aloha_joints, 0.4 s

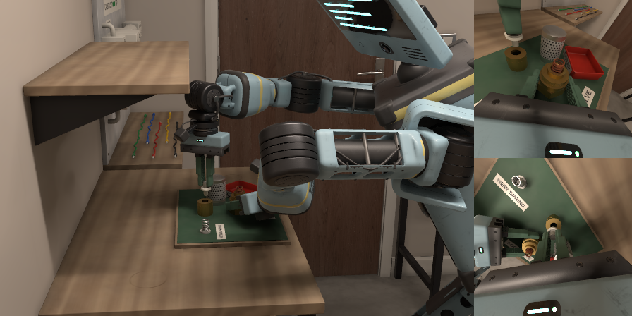R joints 126 -10 -88 43 -86 95 -26, 600 61 949, 0 0 -100, 98 -19 0, 11. L joints -49 146 50 125 -14 -44 -66, 521 32 884, 68 -63 -38, -68 -73 0, 49. Torso joints 366. Base. Camera 248 1393 1423, 19 -94 -29, -98 -20 0
[-0.856, 2.548, 0.877, 2.188, -0.237, -0.774, -1.149, 0.45, 2.195, -0.168, -1.542, 0.755, -1.506, 1.649, -0.454, 0.10, 0.366, 0.000, 0.000, 0.000]

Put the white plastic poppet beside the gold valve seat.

[-0.856, 2.547, 0.876, 2.187, -0.238, -0.772, -1.150, 0.36, 2.184, -0.178, -1.550, 0.733, -1.510, 1.638, -0.337, 0.08, 0.366, 0.000, 0.000, 0.000]
